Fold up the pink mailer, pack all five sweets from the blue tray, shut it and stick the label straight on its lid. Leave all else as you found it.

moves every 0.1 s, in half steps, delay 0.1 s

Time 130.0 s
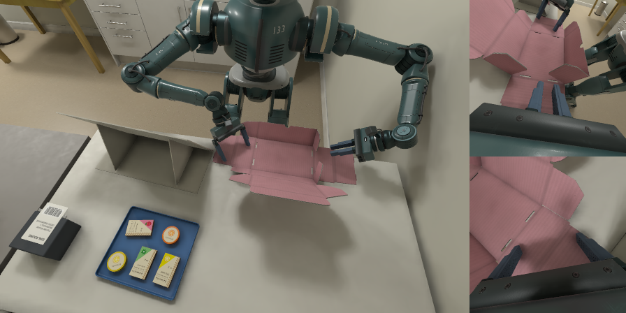C557 R499682375536581454421500439108e407628421 L586667364421559516521501598023e652615424

L499500494502500500540
L498502498500500500540
L500504496500500500540
L500504498500500500540
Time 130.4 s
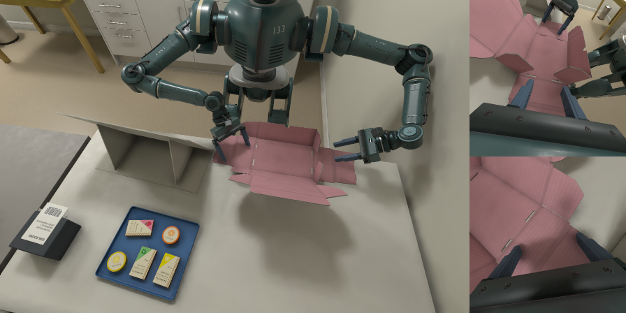C557 R499682375536581454421500439108e407628421 L587666363421559515519500598059e651615424

L498502498500500500537
L498502498
hold
hold
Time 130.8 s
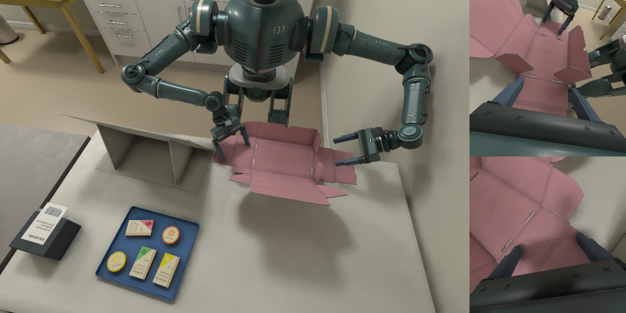C557 R499682375536581454421500439108e407628421 L587666363420559515519501598095e652615424

L482486482503502510509
L461470466506502523500
L442462458511500533500
L431466461514498540500
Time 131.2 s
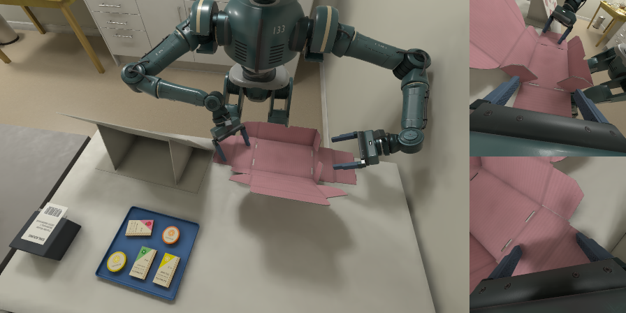C557 R499682375536581454421500439108e407628421 L582662359415550517520500598108e650618421

L428480475520496540500
L435500490523494536500
L458514498516496524500
L484520502507498509500
